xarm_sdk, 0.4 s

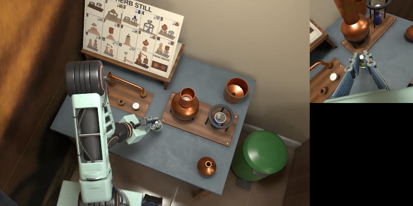R 406 -99 134, 48 -54 -69, -75 -67 0, 13. Base. Camera -2 -159 1416, 36 6 -93, 16 -99 0
arm.set_servo_cartesian([405.9, -99.4, 133.8, -180.0, -46.1, -48.3])
arm.set_gripper_position(80)
base.move(0.0, 0.0, 0.0)

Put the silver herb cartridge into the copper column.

arm.set_servo_cartesian([445.8, -111.2, 220.5, -179.4, -46.1, -46.0])
arm.set_gripper_position(0)
